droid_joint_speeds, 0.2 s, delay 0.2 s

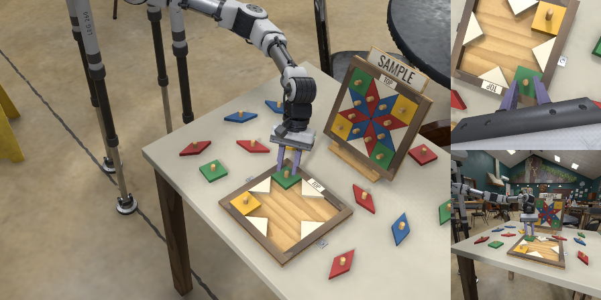R joints -57 74 80 70 -84 -75 -145, 879 178 849, 27 -27 -93, -71 -71 0, 30. Torso joints 654. Base. Camera 1708 -365 1921, -64 28 -71, 42 91 -2

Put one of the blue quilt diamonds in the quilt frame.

[-0.52, 0.01, 0.03, 0.51, -0.03, -0.33, 0.29, 0.72, -0.002, 0.000, 0.000, 0.00]
